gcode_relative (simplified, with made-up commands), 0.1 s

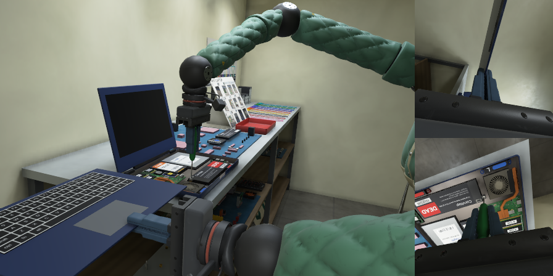R 735 224 109, 0 0 -100, 8 100 0, 17. L 654 614 88, 100 0 0, 0 0 100, 3. Base. Camera 392 999 343, 35 -91 -23, -93 -37 6

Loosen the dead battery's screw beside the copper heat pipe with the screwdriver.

T1 G91 G1 X0.0 Y0.0 Z0.0 A0.0 B0.0 C-12.4 S0.1
T2 G91 G1 X0.0 Y0.0 Z0.0 A0.0 B0.0 C0.0 S0.0
